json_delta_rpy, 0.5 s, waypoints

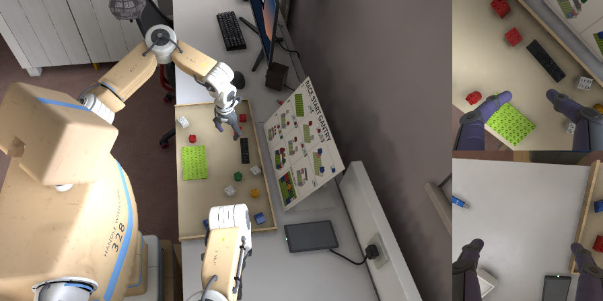R 390 -123 153, 0 0 -100, 0 100 0, 126, tips 0 -74 146, 0 74 147. L 435 391 130, 8 8 -99, 70 -71 0, 51, tips 0 36 146, 0 -31 147. Base. Camera 333 -420 1110, 7 59 -80, 99 -12 -1

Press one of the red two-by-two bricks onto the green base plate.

{"right": {"position": {"x": -0.1, "y": 0.1, "z": 0.0}}, "left": {"position": {"x": 65.8, "y": 100.7, "z": -58.6}, "rotation": {"roll": 3.6, "pitch": -4.1, "yaw": 30.7}, "grip": 0.35, "thumb": {"thumb_x": 0.0, "thumb_y": -5.1, "thumb_z": -0.5}, "index": {"index_x": 0.0, "index_y": 0.9, "index_z": -0.3}}}
